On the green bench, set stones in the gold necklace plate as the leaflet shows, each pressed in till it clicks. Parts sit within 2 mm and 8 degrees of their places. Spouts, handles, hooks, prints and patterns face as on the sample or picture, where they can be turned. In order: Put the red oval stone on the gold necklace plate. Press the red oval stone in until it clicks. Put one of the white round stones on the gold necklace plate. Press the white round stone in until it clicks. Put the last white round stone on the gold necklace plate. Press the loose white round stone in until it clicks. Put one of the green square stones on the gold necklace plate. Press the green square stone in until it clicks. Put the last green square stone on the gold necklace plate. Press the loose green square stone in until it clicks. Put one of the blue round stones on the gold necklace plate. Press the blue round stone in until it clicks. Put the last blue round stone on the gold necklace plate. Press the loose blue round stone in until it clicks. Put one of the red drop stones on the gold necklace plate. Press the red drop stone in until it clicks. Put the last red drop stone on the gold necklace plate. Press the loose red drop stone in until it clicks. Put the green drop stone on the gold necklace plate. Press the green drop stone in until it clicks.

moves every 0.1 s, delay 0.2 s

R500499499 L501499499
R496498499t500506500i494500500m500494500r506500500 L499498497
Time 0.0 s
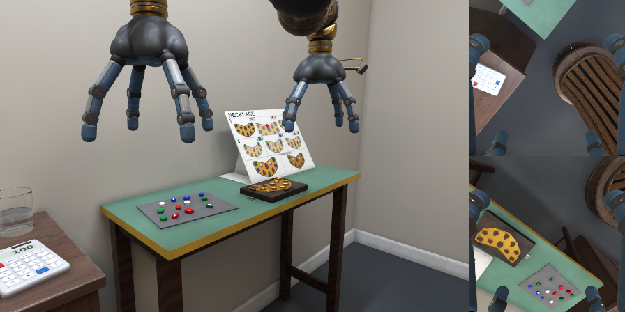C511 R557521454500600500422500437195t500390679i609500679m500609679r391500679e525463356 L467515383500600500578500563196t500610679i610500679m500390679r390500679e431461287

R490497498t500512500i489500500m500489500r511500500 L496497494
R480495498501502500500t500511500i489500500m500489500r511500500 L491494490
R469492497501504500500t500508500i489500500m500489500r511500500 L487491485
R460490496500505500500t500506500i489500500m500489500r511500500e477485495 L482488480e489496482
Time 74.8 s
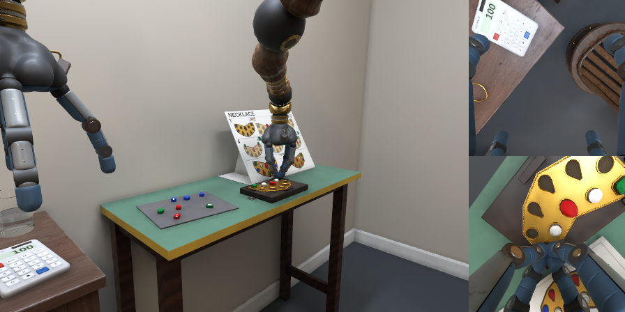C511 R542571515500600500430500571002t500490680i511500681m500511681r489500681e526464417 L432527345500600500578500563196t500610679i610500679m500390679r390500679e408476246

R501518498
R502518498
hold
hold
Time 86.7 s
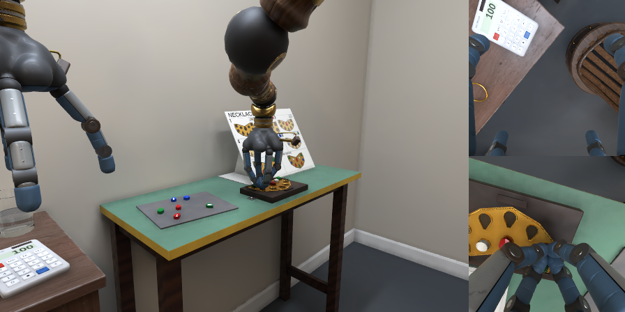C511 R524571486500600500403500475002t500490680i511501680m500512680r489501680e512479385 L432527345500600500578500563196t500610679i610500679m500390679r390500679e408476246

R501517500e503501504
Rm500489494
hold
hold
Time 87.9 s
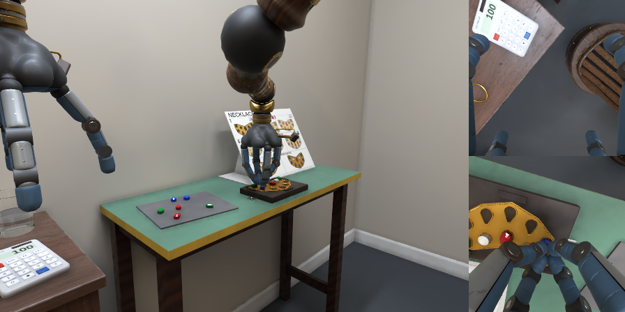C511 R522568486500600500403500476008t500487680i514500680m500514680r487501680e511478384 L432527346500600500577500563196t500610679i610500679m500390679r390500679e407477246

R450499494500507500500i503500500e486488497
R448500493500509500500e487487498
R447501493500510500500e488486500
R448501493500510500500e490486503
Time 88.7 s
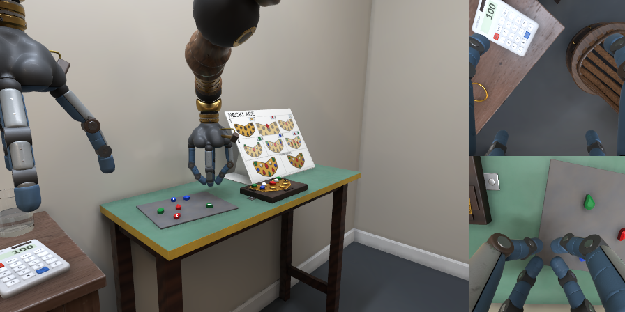C511 R480567480501600500400501501022t500479679i521501679m500521679r479500679e500468381 L432527345500600500578500563196t500610679i610500679m500390679r390500679e407476246

R453500493500508501500
R460500494500506501500
R471500496500504501500
R482500497
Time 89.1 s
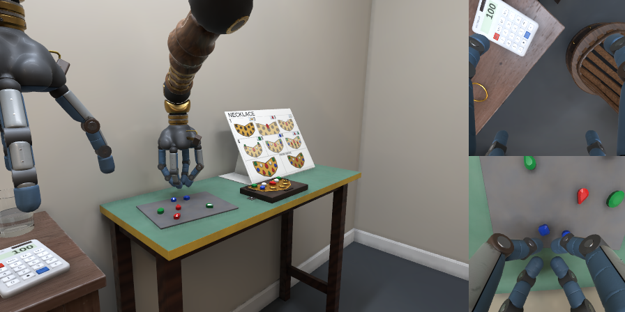C511 R460568477501600500401501513022t500479679i521501679m500521679r479500679e498462386 L431527345500600500578500563196t500610679i610500679m500390679r390500679e408477246

R492499499
hold
hold
hold
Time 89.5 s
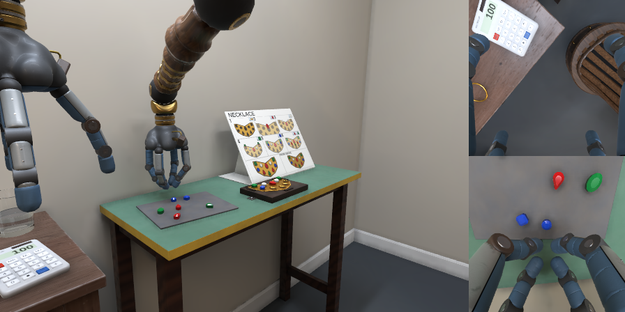C511 R450568476501600500401501517022t500479679i521501679m500521679r479500679e499459392 L432527345500600500578500563196t500610679i610500679m500390679r390500679e408477246

hold
R502499499
R503499499
hold
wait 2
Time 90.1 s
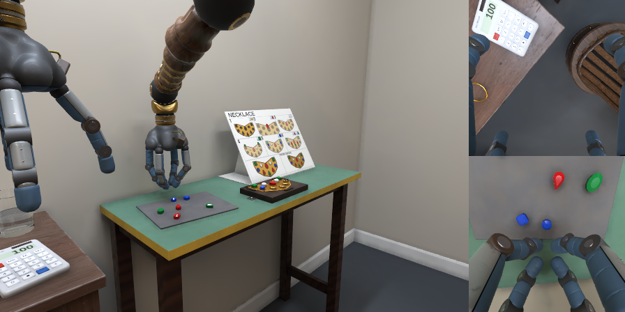C511 R450568476500600500401500516022t500479679i521501679m500521679r479500679e499459392 L432527345500600500578500563196t500610679i610500679m500390679r390500679e408477246

R505501494
R509505489
R511510485
R512513485
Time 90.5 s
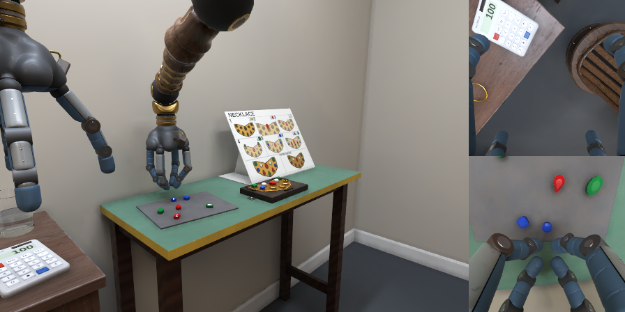C511 R451569476500600500401500516022t500479679i521501679m500521679r479500679e498460390 L432527345500600500578500563196t500610679i610500679m500390679r390500679e408477246

R509515490
R505514496
R503511499
R501506499
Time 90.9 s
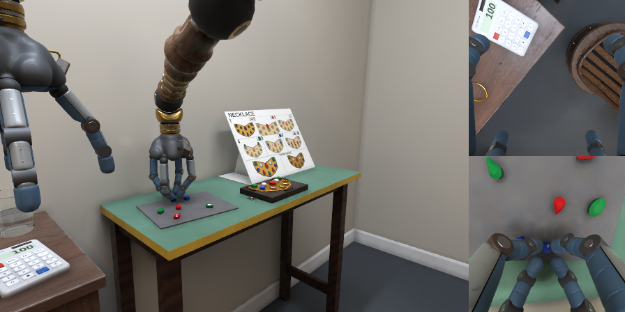C511 R455575470500600500401500516022t500479679i521500679m500521679r479500679e498465383 L432527345500600500578500563196t500610679i610500679m500390679r390500679e408477246

R501502499
hold
hold
hold
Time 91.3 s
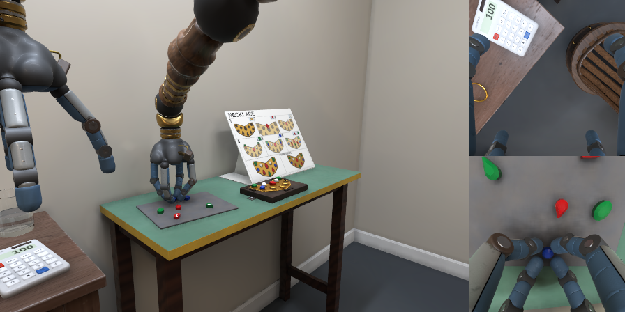C511 R455577470500600500401500516022t500479679i521500679m500521679r479500679e500465385 L432527345500600500578500563196t500610679i610500679m500390679r390500679e408477246

Rt500503500i498499500m500498500r503500500
Rt500502499i498500499m500498499r502500499
Rt500505498i494500497m500494497r507500497
Ri494500497m500494497
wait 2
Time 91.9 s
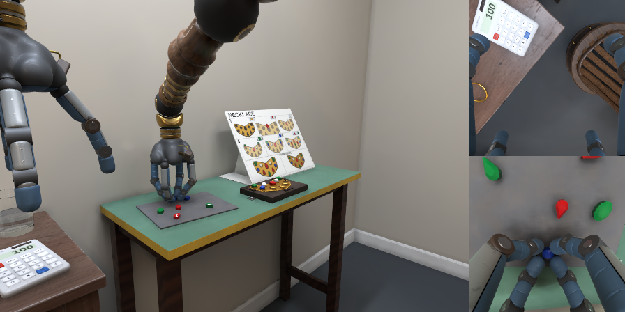C511 R455578470500600500401500516018t500481678i518500678m500518678r482500678e500466385 L432527345500600500578500563196t500610679i610500679m500390679r390500679e408477246

hold
Rt500502499
hold
hold
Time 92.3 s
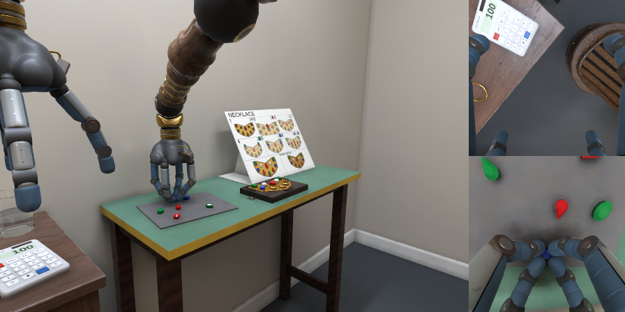C511 R455578470500600500401500516014t500483678i516500677m500516677r484500677e500466385 L432527345500600500578500563196t500610679i610500679m500390679r390500679e408477246

R502495499e497495502
R503489500
R506482502
R514478505
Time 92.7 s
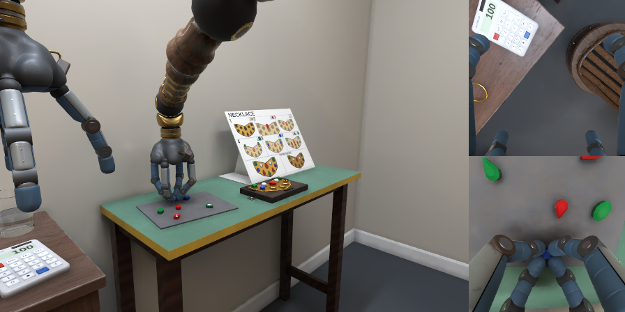C511 R455577470500600500401500516013t500483677i516500677m500516677r484500677e499465384 L432527345500600500578500563196t500610679i610500679m500390679r390500679e408477246

R524478510500501500500
R534481515
R542487520500501500500e505500509
R548492523500502500500e507500515
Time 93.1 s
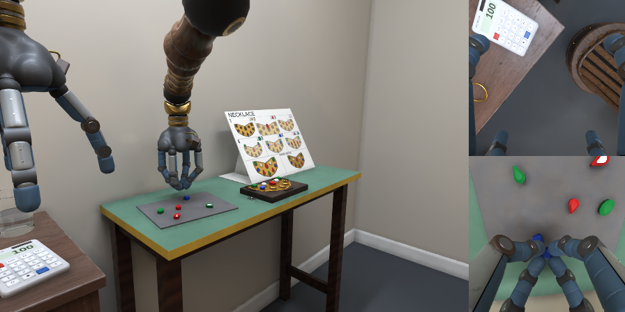C511 R462568473500600500401500517013t500483677i516500677m500516677r484500677e496464380 L431527345500600500578500563196t500610679i610500679m500390679r390500679e407477246

R551496525e511502519
R552498525500502499500e514504522
R552498524500502499500e515503523
R552498524500502500500e515502524
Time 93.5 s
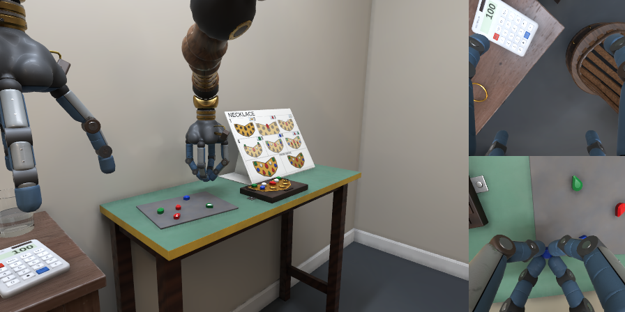C511 R480565483499600500402499519013t500483677i516500677m500516677r484500677e499465384 L432527345500600500578500563196t500610679i610500679m500390679r390500679e408476246

R552498524500502500500e517502526
R552498524500502500500e519501527
R552498525500502499500e521500528
R551498525501502499500e522499529
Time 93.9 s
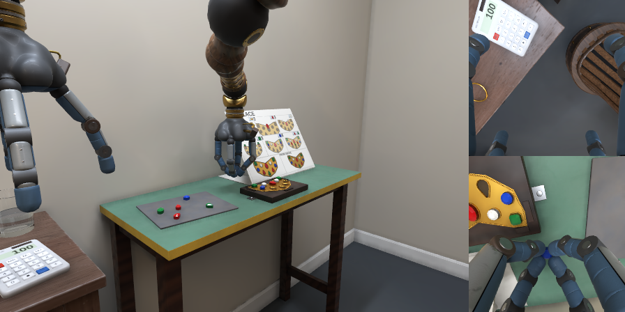C511 R505564495500600500403500522013t500483677i516500677m500516677r484500677e505466393 L432527345500600500578500563196t500610679i610500679m500390679r390500679e408477246

R551498524501502500500e523498530
R551497524500502500500i497501499
R548497522
R541498519501501500500m499498499
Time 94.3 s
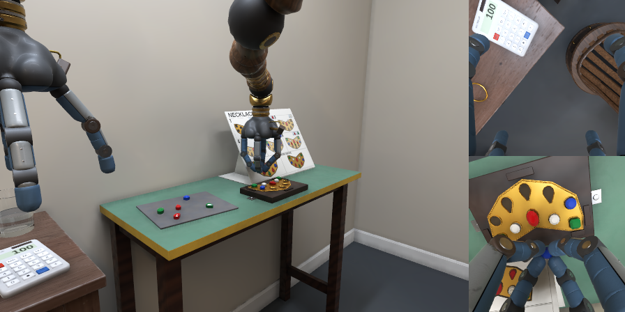C511 R527564506500600500403500525013t500483677i516500677m500516677r484500677e514466405 L432527345500600500578500563196t500610679i610500679m500390679r390500679e408476246

R531499514
R520499509t500501500
R509498504
Rm500498499r503501498
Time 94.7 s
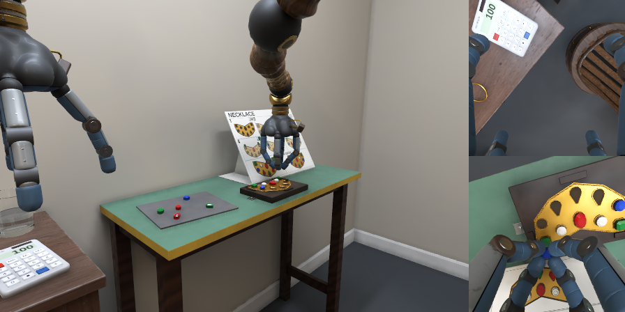C511 R543563514500600500404500526013t500483677i516500677m500516677r484500677e524465415 L432527345500600500578500563196t500610679i610500679m500390679r390500679e408476246

hold
hold
Rr503500499
hold
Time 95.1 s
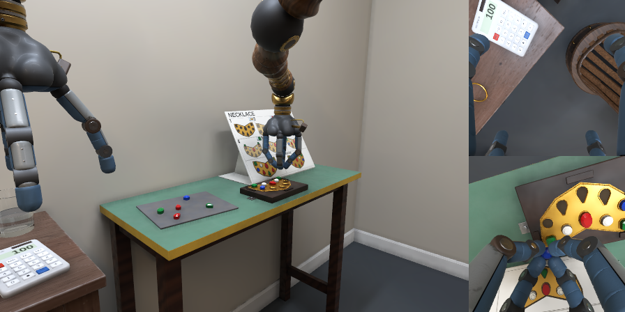C511 R544563515500600500404500526013t500483678i516500677m500516677r484500677e525465416 L432527345500600500578500563196t500610679i610500679m500390679r390500679e408476246

hold
R500499499
Rm501498499
hold
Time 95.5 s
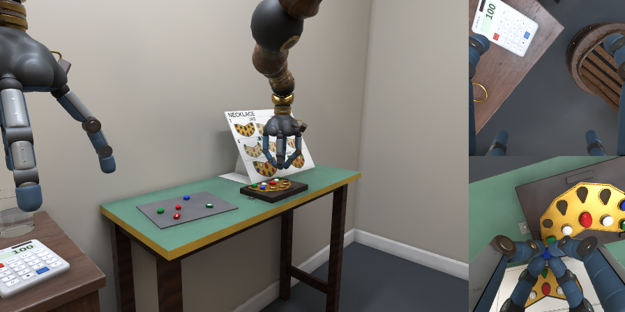C511 R544563515500600501404500527013t500483678i516500677m500516677r484500677e525465416 L432527345500600500578500563196t500610679i610500679m500390679r390500679e408476246

Ri497500498
Rm500498499
R502501497e500497503
R504503493
R506505489
